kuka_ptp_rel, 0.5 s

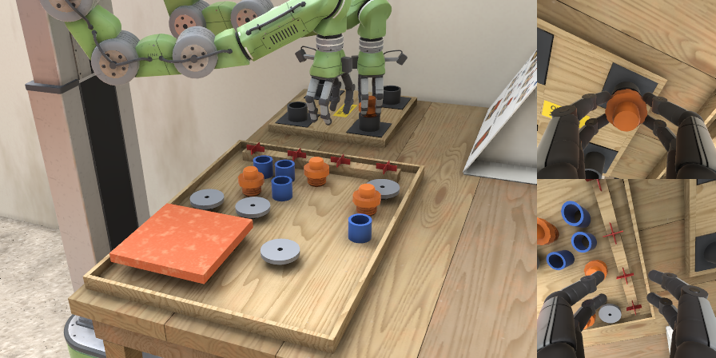R joints -25 27 52 36 116 152 64, 565 31 954, 1 0 -100, 22 98 0, 61, tips 19 -38 147, 18 38 147, -18 38 147, -18 -38 147. L joints 7 14 70 17 136 126 -120, 590 265 886, 0 0 -100, 37 -93 0, 45, tips 18 30 146, 18 -31 147, -18 -31 146, -18 30 146. Torso joints 670. Base. Camera 1041 -1303 1515, -39 80 -46, 91 41 -5

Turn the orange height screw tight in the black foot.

R: PTP_REL {A1 -0.01, A2 -0.13, A3 0.15, A4 0.03, A5 -0.06, A6 0.06, A7 -0.05}
R: GRIP(60.9)
L: PTP_REL {A1 -0.01, A2 -0.14, A3 0.13, A4 0.06, A5 -0.03, A6 0.05, A7 -0.02}
L: GRIP(57.5)
L: SET_thumb({thumb_x 0.0, thumb_y 6.0, thumb_z 0.0})
L: SET_index({index_x 0.0, index_y -5.9, index_z 0.0})
L: SET_middle({middle_x 0.0, middle_y -4.8, middle_z 0.0})
L: SET_ring({ring_x 0.0, ring_y 6.0, ring_z 0.0})
